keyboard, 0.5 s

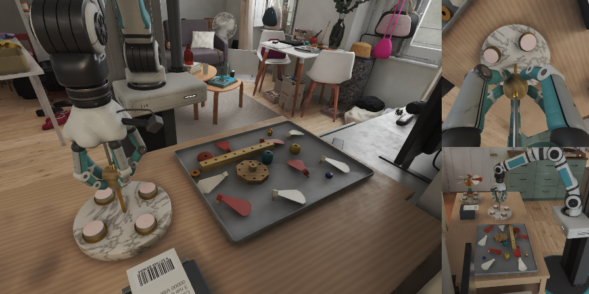R -197 299 345, 0 100 0, -88 0 -48, 37, tips 0 -27 146, 26 -9 146, 16 22 146, -16 21 146, -25 -9 146. Base. Camera 431, 2 56 83, 100 -3 0

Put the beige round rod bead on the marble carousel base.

> f2 s1 k3 j5 x15 thumb 0 -3 2 index 3 -1 1 middle 2 3 3 ring -3 4 1 little -3 -1 1
